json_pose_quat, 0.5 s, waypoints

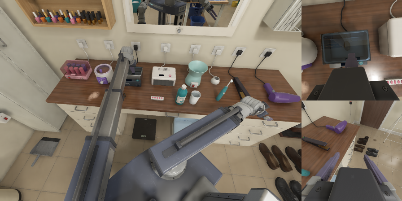R -113 -750 210, -36 -73 -59, -90 44 0, 80. L 705 -436 124, 22 -23 -95, -71 -71 0, 0. Camera 16 -49 802, 45 -37 -81, -64 -77 0
{"right": {"position": [-0.113, -0.750, 0.210], "rotation": [0.385, 0.471, -0.756, 0.241], "gripper": 0.080}, "left": {"position": [0.705, -0.436, 0.124], "rotation": [0.063, 0.912, -0.377, 0.149], "gripper": 0.000}}

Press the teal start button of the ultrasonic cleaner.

{"right": {"position": [-0.114, -0.750, 0.210], "rotation": [0.386, 0.472, -0.756, 0.239]}, "left": {"position": [0.706, -0.437, 0.121], "rotation": [0.053, 0.916, -0.379, 0.123]}}
